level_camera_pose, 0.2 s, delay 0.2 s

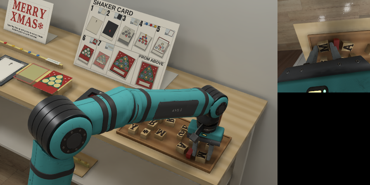R 259 1088 1134, 0 100 0, -93 0 37, 39. Camera 1923, 2 59 80, 100 -4 0
R565772533500600500407500537039

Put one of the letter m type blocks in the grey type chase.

R565770533500600500407500537024
